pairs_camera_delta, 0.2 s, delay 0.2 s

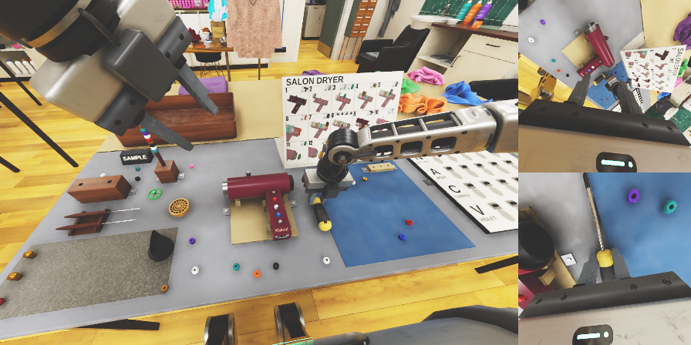R 173 82 521, -1 65 76, 100 -6 6, 26. L -85 -66 230, 30 30 91, 52 -85 10, 50. Base. Head -8 47. Camera 456, 0 -68 -73

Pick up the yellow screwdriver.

R: position x=-23 y=-36 z=-45 rotation rx=-4.8 ry=+0.5 rz=+5.4 grip=-10 | base forward=+0 left=+0 turn_left=+0.0
